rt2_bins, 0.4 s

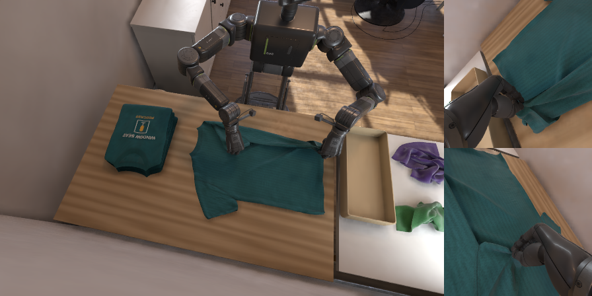R 589 -115 53, -10 -5 -99, 87 48 -11, 0, tips 15 42 124, 22 51 126, 5 48 126, -13 47 122, -28 49 109. L 531 277 80, -22 2 -97, -97 7 23, 0, tips 14 -43 124, 21 -55 127, 4 -54 126, -13 -47 121, -28 -49 109. Base. Camera 1037 -83 1070, -39 -9 -92, -21 98 -1

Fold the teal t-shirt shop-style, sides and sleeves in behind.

0 134 125 121 124 134 121 255 128 128 128 128 128 128 128 128 128 128 128 128 128 128 128 143 128 113 128 137 128 255 128 128 128 128 128 128 128 128 128 128 128 128 128 128 128 128 128 128
